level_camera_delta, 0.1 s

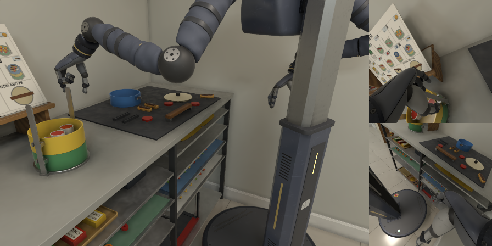R 458 374 1129, 15 92 -36, -97 21 12, 96, tips 15 -12 123, 21 106 124, 4 106 125, -13 107 122, -28 104 102. L -375 242 876, 0 100 2, 99 1 -14, 37, tips 15 -11 124, 15 -83 126, 7 -43 74, -10 -40 66, -21 -39 60. Base. Camera 1253, 0 39 92, 100 0 0

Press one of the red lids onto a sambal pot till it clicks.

R500500500t500500500i500500500m500500500r500500500l500500500 L519514550493504500501t500500500i500500500m500500500r500500500l500500500 B500500500
